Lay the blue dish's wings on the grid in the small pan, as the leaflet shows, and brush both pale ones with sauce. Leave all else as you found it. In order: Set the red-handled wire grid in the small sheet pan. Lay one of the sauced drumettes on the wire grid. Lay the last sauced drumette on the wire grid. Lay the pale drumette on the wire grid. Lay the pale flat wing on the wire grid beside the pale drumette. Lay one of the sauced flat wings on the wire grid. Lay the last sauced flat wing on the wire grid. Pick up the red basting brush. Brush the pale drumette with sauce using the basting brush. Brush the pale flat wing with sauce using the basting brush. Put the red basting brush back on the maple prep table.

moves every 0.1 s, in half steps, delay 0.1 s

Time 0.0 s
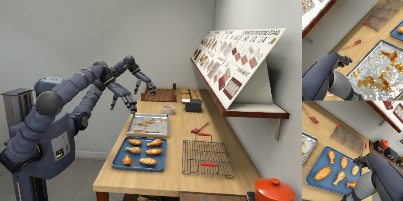C517 R466593522500600500596500471096t515488623i521606624m504606625r487607622l472604602e405568461 L489596612500600500404500529096t515512623i521394624m504394625r487393622l472396602e410593654

hold
R500498500 L500498500
R500492500e500492500 L500490500e500492500
R500482500e500482500 L500482500e500482500
R500474498e500472498 L498474498e500474500
R498466498e500466498 L498468498e500468500
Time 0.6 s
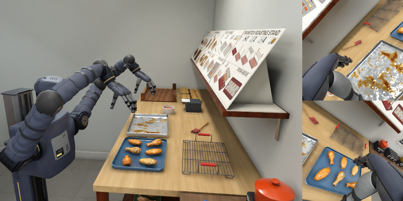C517 R466591523500600500596500471096t515488623i521606624m504606625r487607622l472604602e405566461 L489594612500600500404500529096t515512623i521394624m504394625r487393622l472396602e410591654

R498458500e500460500 L500458500e500460500
R500452500e500456502 L500452500e500454498
R500446500e499454504 L500446500e499448496
R500448500e498454502 L500448500e499450496
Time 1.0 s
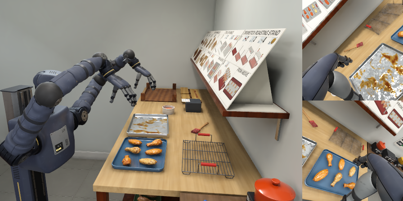C517 R466582522500600500596500471096t515488623i521606624m504606625r487607622l472604602e405558461 L489585612500600500404500529096t515512623i521394624m504394625r487393622l472396602e410583654

R500452500e498456502 L500452498e500454498
R500460500e500458500 L500460498e500460500
R500462500e500460498 L500460500e500460500
R500462500e502460498 L500460500e500462502
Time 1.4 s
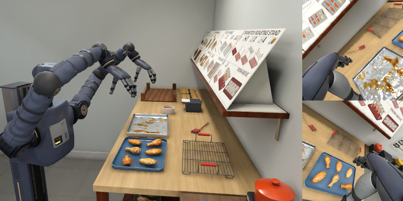C517 R466572523500600500596500471096t515488623i521606624m504606625r487607622l472604602e405549462 L489575612500600500404500529096t515512623i521394624m504394625r487393622l472396602e410573653

R500458498e502458500 L500458500e500458500
R500456498e500456500 L500456500e500456500
R500458500e500456500 L498458500e500458500
R500456500e500456500 L498456500e500458500
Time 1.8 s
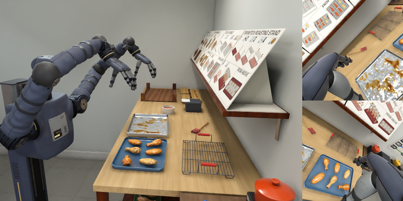C517 R466563522500600500596500471096t515488623i521606624m504606625r487607622l472604602e405540462 L489566612500600500404500529096t515512623i521394624m504394625r487393622l472396602e410564653

R500458500e500458500 L500458500e500458500
R498456500e500458500 L500456498e500456498
R498458500e500458500 L500458498e500458500
R500460500e500458500 L500458500e500458500
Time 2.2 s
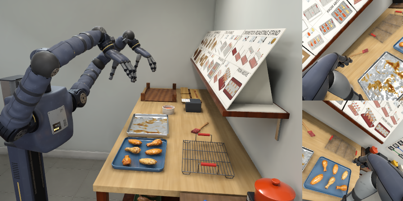C517 R466554522500600500596500471096t515488623i521606624m504606625r487607622l472604602e405531462 L489557612500600500404500529096t515512623i521394624m504394625r487393622l472396602e410555653

R500458500e500458500 L500458500e500458500
R500458500e500458500 L500458500e500458500
R500458500e500458500 L500458500e500458500
R500458498e500458500 L500458500e500458500
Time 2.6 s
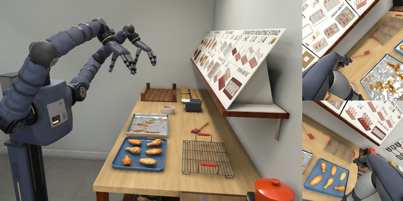C517 R466545523500600500596500471096t515488623i521606624m504606625r487607622l472604602e405522462 L489548612500600500404500529096t515512623i521394624m504394625r487393622l472396602e410545653

R500460498e500458498 L500460500e500460502
R500458500e500458500 L500458498e500458500
R500458500e500458500 L500458498e500458500
R500456500e500458500 L498456500e500458500
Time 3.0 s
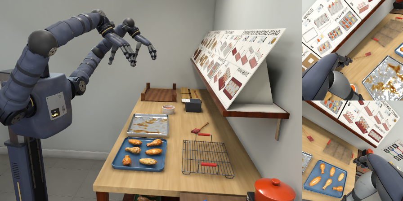C517 R466536522500600500596500471096t515488623i521606624m504606625r487607622l472604602e405513462 L489539612500600500404500529096t515512623i521394624m504394625r487393622l472396602e410537653

R498458498e500458498 L498458500e500460502
R498458500e500458500 L500458500e500458500
R500458500e500458500 L500458500e500458500
R500460500e500458500 L500458500e500458500
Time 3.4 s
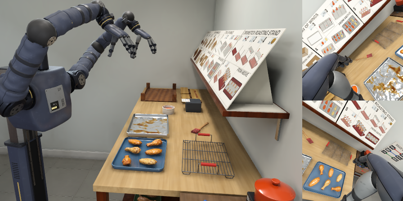C517 R466527522500600500596500471096t515488623i521606624m504606625r487607622l472604602e405504462 L489530612500600500404500529096t515512623i521394624m504394625r487393622l472396602e410528653

R500464500e502460498 L500464500e500462502
R500470498e503462495 L500472498e501468506
R500478498e501472496 L500478498e501478504
R500488500e500484498 L500486500e500486502
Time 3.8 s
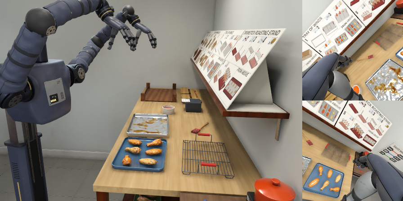C517 R466519523500600500596500471096t515488623i521606624m504606625r487607622l472604602e405495461 L489523612500600500404500529096t515512623i521394624m504394625r487393622l472396602e410520654

hold
L500498500
hold
hold
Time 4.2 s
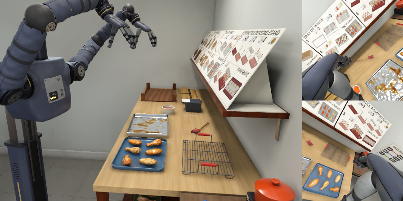C517 R466518523500600500596500471096t515488623i521606624m504606625r487607622l472604602e405493461 L489521612500600500404500529096t515512623i521394624m504394625r487393622l472396602e410518654

R508508476512502508500t500502501i500498501m500498500r500498500l500498501 L501510496498506498500t500498501i500502501m500502500r500503500l500502501
R519522450526504518500t500510501i500490501m500489500r500489500l500492504 L504526491495512495500t500490501i500510501m500511500r500511500l500508504
R532542419543508527500t500511501i500489501m500488500r500488500l500492504 L511544482490520492500t500489501i500511501m500512500r500512500l500508504
R539560400555510535500t500513500i500487500m500488500r500488500 L516558475488526488500t500487500i500513500m500512500r500512500
